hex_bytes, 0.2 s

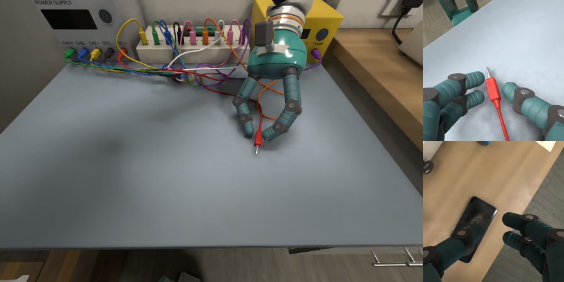R 519 1 80, 34 94 1, 58 -20 -79, 19, tips 0 -19 146, 12 18 147, -12 17 147. L 81 214 186, -20 66 -72, -79 33 51, 18, tips 0 18 145, 12 -18 146, -12 -17 147. Base. Head 23 53. Camera 236, 0 80 60, 100 0 0

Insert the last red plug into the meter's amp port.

800800800800800800D88800800800800800800800800800800800800800800800D97800800800800800800800800800800800800800800
